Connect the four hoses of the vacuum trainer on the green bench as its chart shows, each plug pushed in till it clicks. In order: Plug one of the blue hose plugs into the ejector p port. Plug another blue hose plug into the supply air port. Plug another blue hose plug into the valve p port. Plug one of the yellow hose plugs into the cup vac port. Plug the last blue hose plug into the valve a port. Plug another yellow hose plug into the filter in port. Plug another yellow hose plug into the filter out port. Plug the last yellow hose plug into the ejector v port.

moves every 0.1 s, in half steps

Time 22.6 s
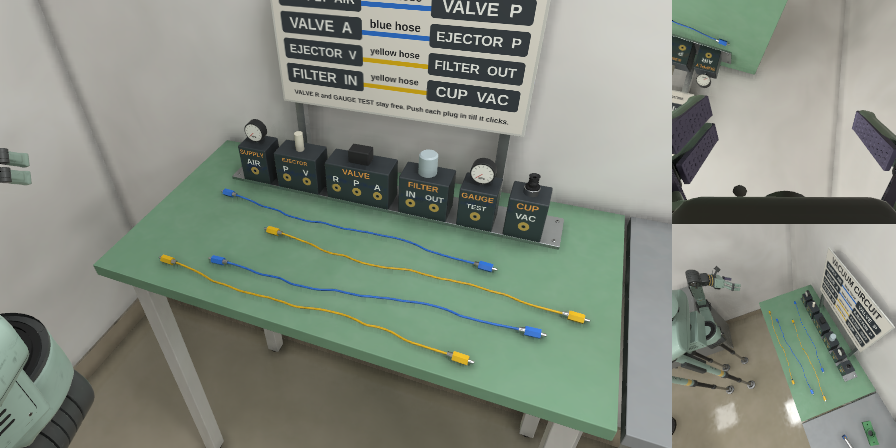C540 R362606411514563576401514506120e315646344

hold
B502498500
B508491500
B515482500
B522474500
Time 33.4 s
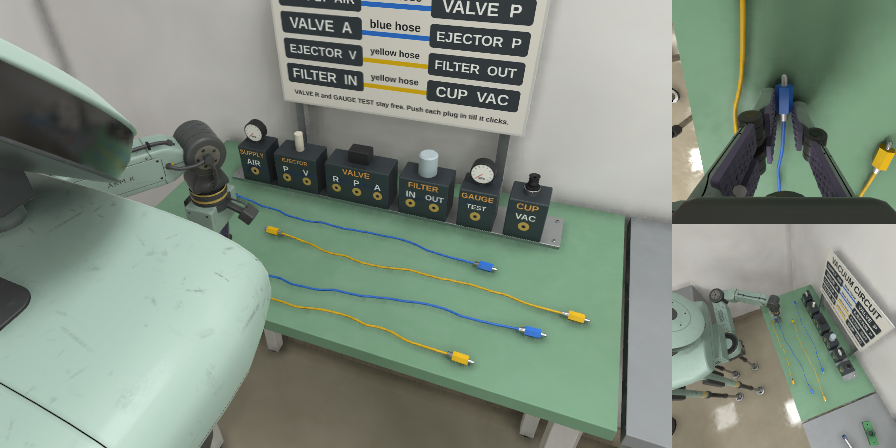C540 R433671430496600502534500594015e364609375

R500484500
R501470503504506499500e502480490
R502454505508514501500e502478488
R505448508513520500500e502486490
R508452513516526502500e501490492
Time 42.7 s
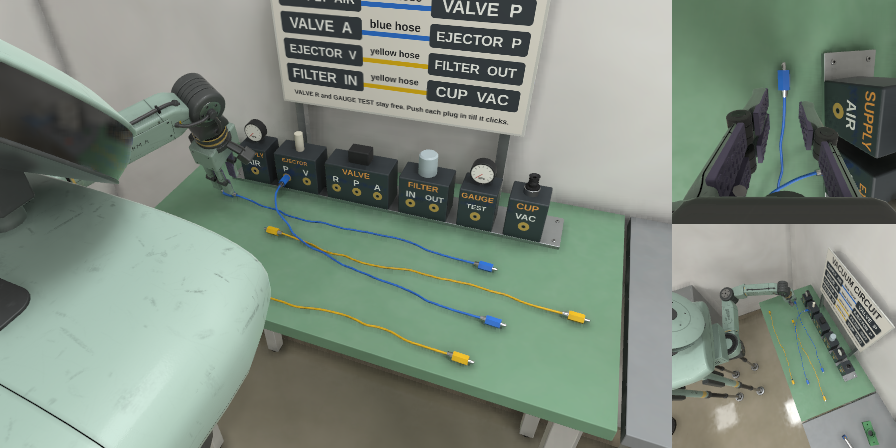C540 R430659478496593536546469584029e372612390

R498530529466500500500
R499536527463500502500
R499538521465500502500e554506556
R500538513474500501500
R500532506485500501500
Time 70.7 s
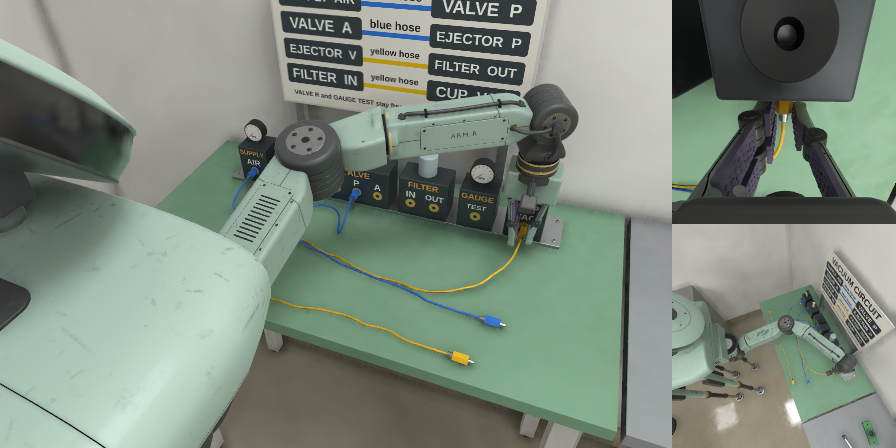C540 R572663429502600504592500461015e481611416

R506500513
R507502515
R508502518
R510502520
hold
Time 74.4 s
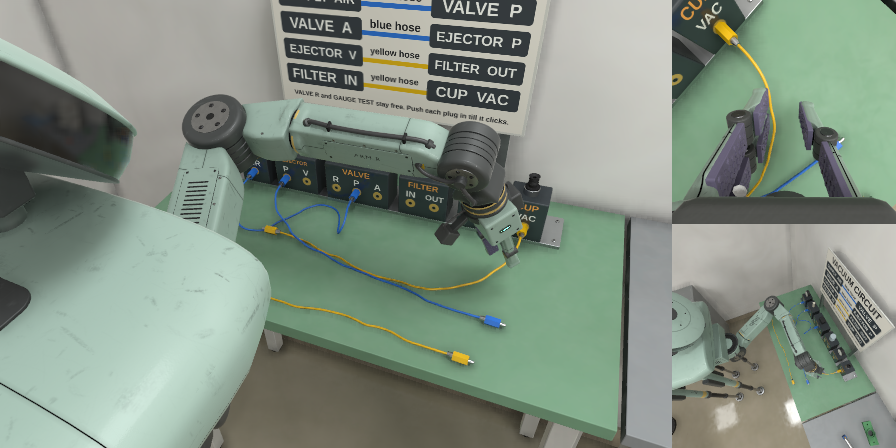C540 R556652405537590522531511406029e448601422

R471502462509534510500e494530511
R471500462509536510500e491520507
R469500463509536510500e487504502
R469502461511536510500
R473508463512536509500
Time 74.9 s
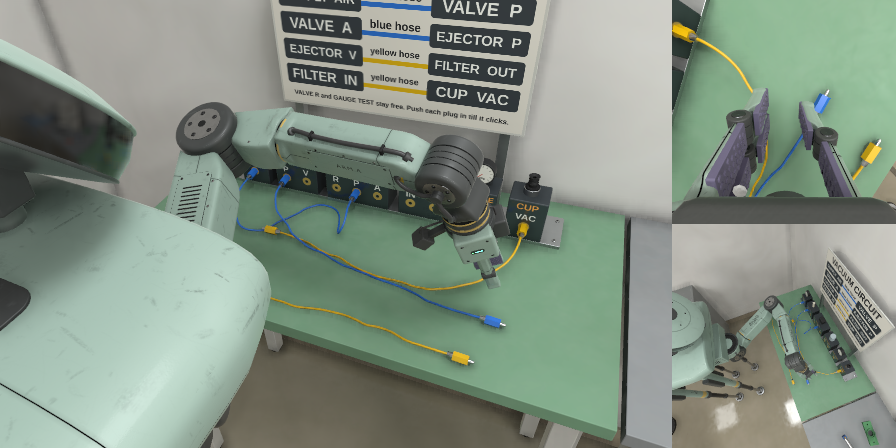C540 R548652395536591519497522402029e445605423

R474514465510536508500
R475518470510534508500
R478520473512534509500
R486518480511528506500
R491512488507518505500e498498499
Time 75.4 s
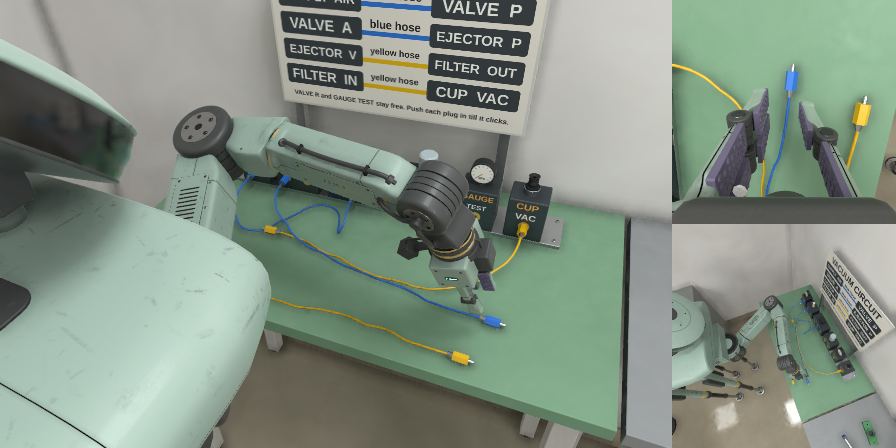C540 R542657387536592518466531411029e444607424

R496506494503510503500e498494499
hold
R500500500500502500500
hold
R500500500
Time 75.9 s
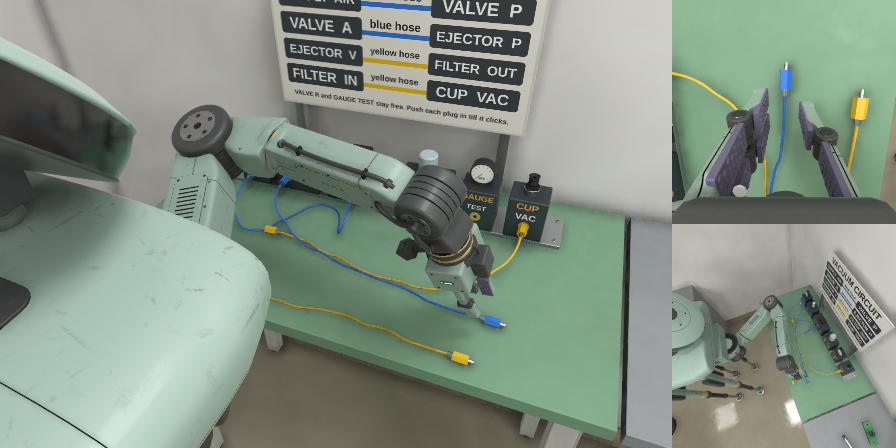C540 R542657386536592518461532414029e443606424

R502502501497500503500
R509508503493500512500
R516516508488500521500
R522524510484500526500
R522534510483500528500
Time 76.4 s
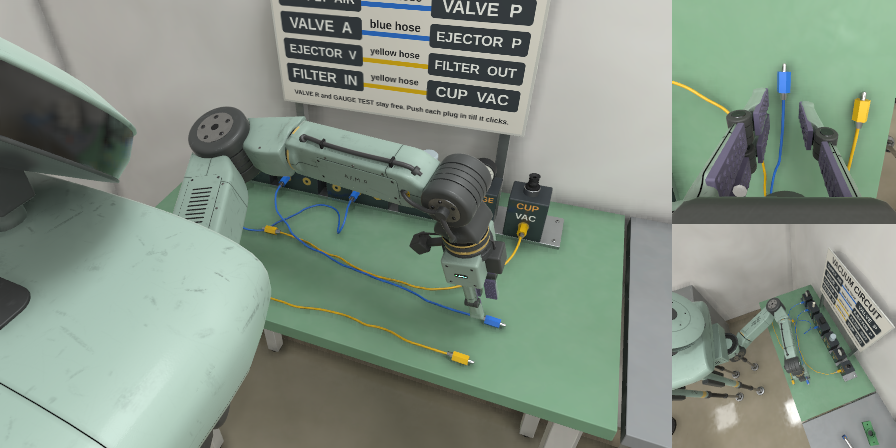C540 R545661388523597510457519411029e451608424

R520540509483500528500
R514540507485500524500
R507534505490500516500e529514498
R501526503495500509500
R502518501
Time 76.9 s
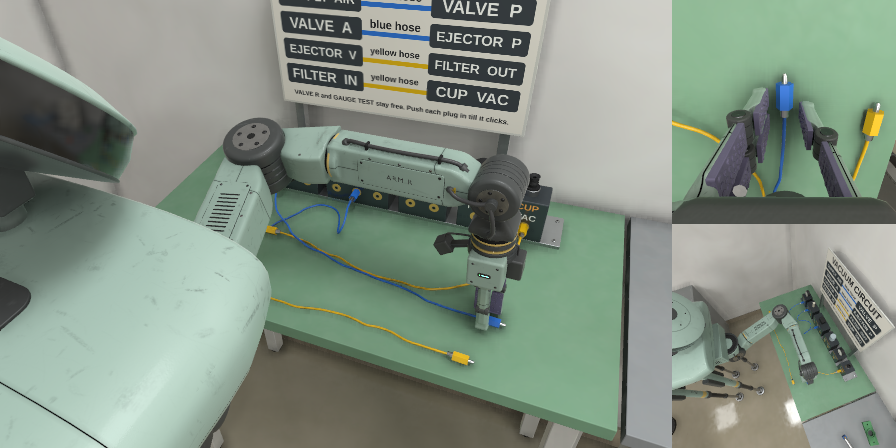C540 R548670390504600498456500410029e461613424

R500510500
hold
R500500500
hold
hold
R500500500500500500472
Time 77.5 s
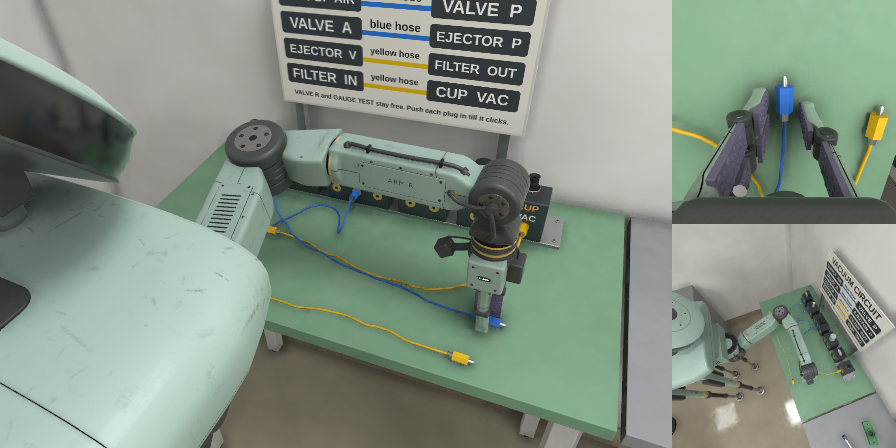C540 R548671389504600498456500410029e461613424

hold
hold
hold
hold
hold
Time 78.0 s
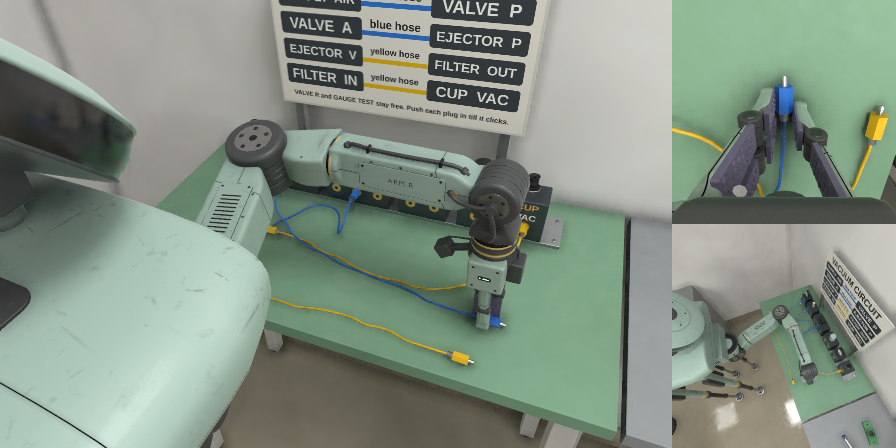C540 R548671389504600498456500410015e461613424

hold
hold
R500494500
R500484500501500498500
R497470503504496495500
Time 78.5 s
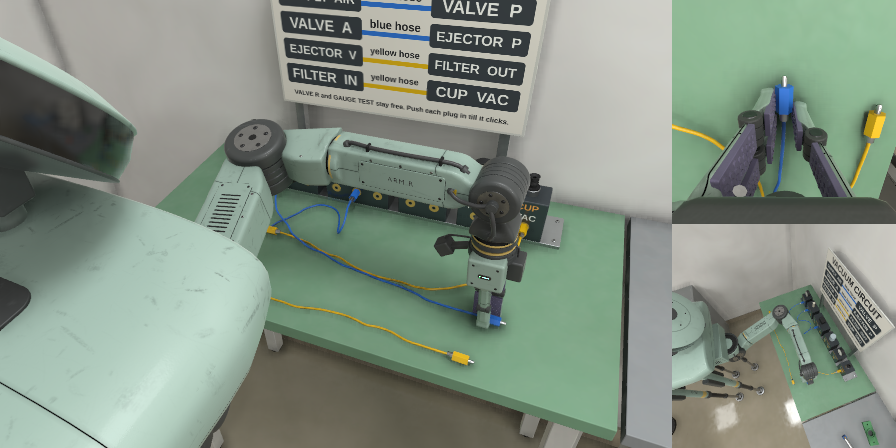C540 R548670390505600498456500410015e461613424

R491454507505488491500
R486448516507480488500e460466498
R479452522508474484500
R473460528509470482500
R466470536509468482500
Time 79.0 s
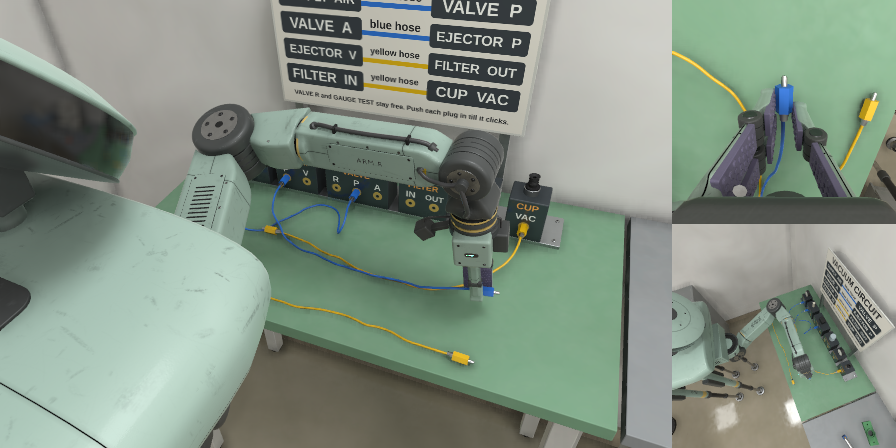C540 R543657394517598508475512404015e449605423

R463480542507470481500
R463488544509470482500e425492496
R460496545509468482500e426492492
R460498547508468484500e431498492
R459500549505468487500e437504492
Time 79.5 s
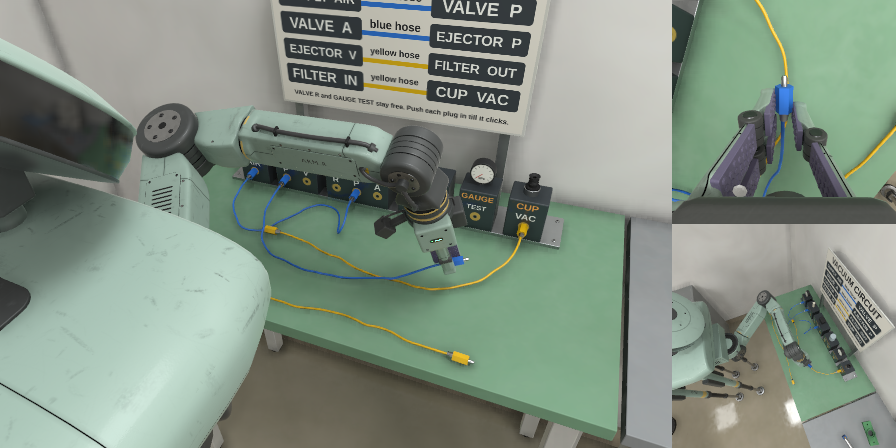C540 R532654406529593522507521402015e429604422

R456502552501466492500e444504490
R455500554498466493500e447504489
R454500556496464494500e449504488
R454500556493464495500e454504487
R455500554493464495500e458504487
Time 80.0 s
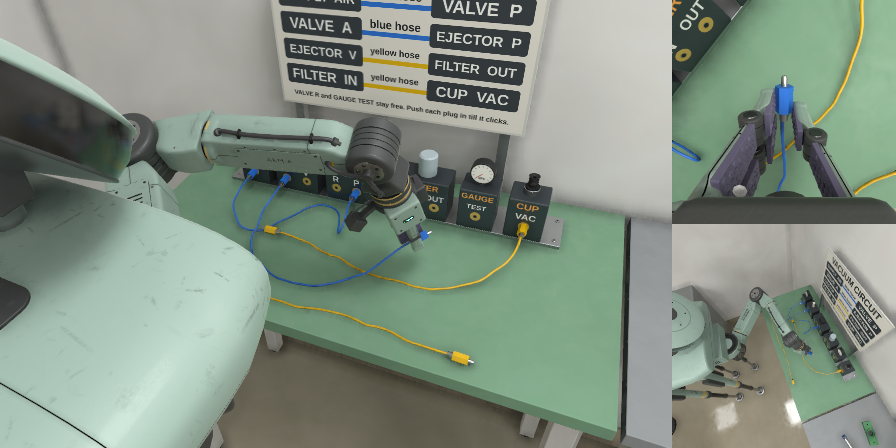C540 R520654421527592529539517410015e415605419

R457500555492466497500e466504488
R457500553491466501500e476502491
R460500551486466503500e483500494
R460500551483468507500e493496495
R462506552482470508500
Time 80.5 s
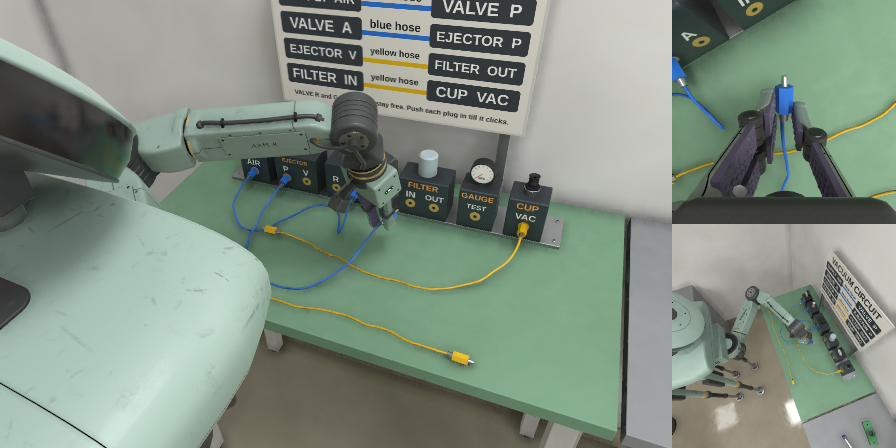C540 R509655435517595526566508425015e408606416

R468510554483468507500
R476518553483468507500
R485524552483468507500
R496528547483468507500
R502526541483470507500
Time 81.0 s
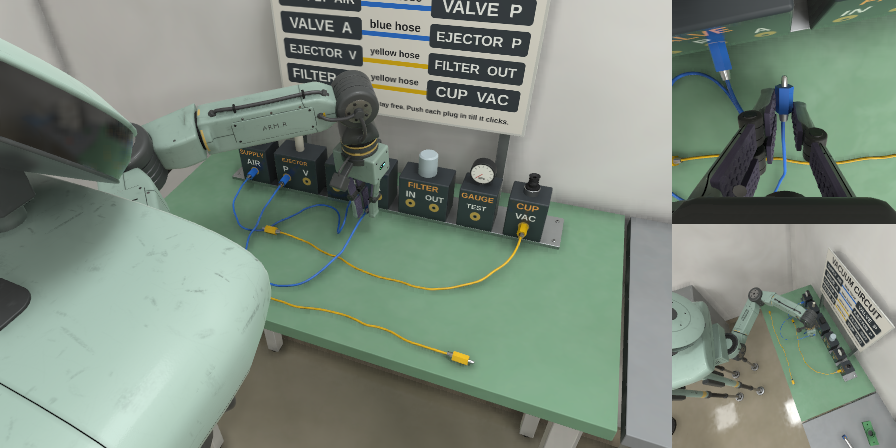C540 R503660449506599512585501447015e412609419

R506520530485476505500e532504512
R506514519492482504500
R505508510497488503500
hold
hold
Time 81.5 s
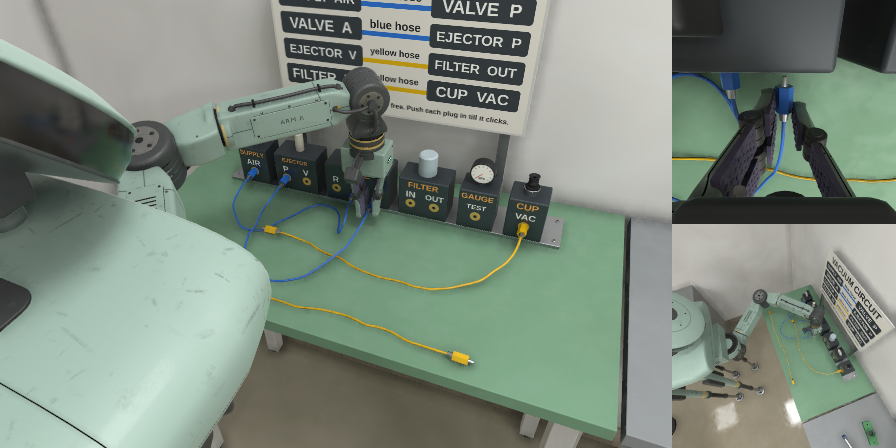C540 R504663454501600504592501460015e418610421

R500498500501500498500
hold
R502500505
R506500513498498499500
R507500515
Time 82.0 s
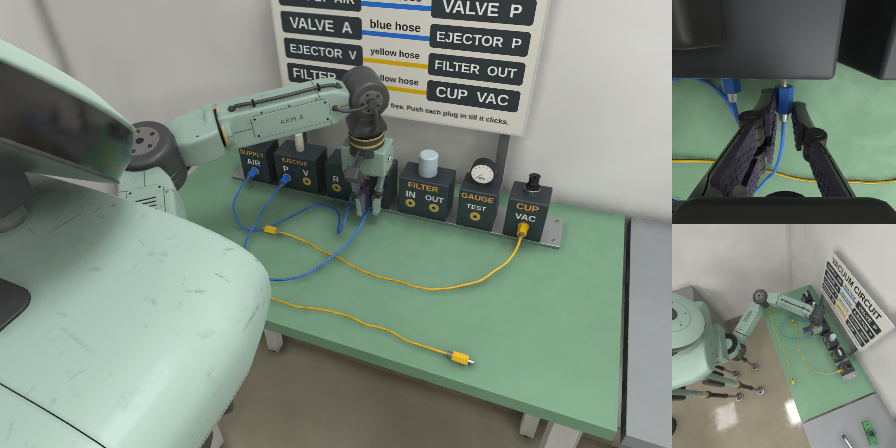C540 R504663455502600504592500461015e419610421

R507500511
R505500510
R505500510
R506500513501500498500
R507500515
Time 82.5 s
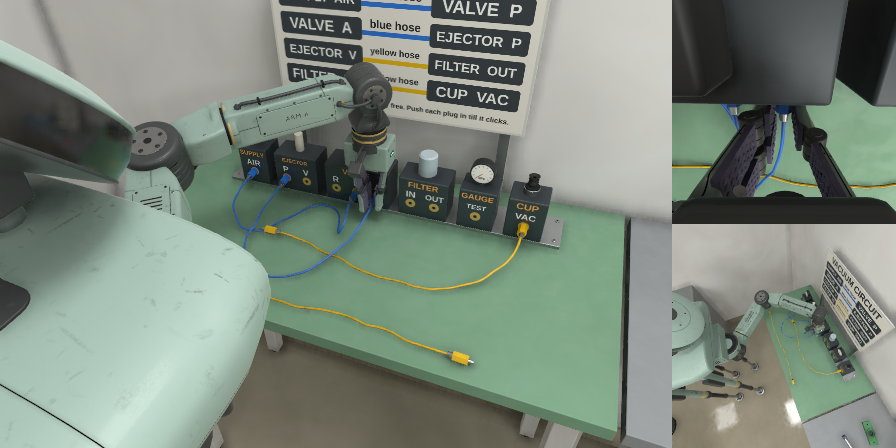C540 R506663458502600503592499461015e421611422

R507500515
R508500518
R507500515
hold
R505500510
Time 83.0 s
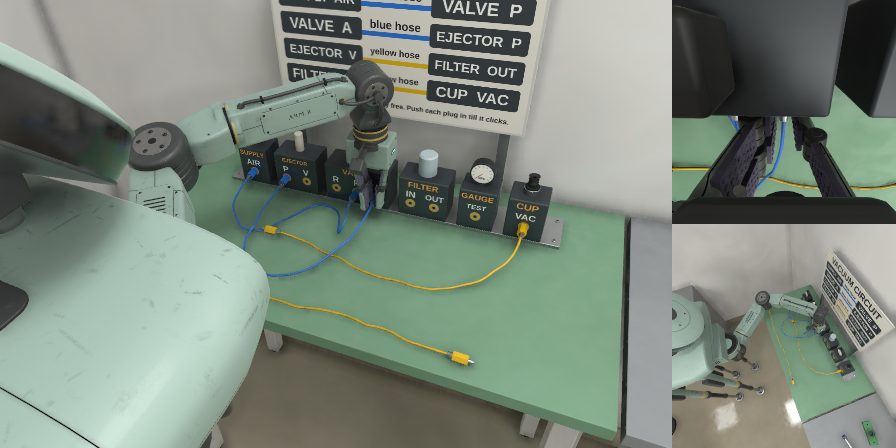C540 R506663459501600502592499461015e423611423

R502500505
R502500501
R501500498
R499500497
hold
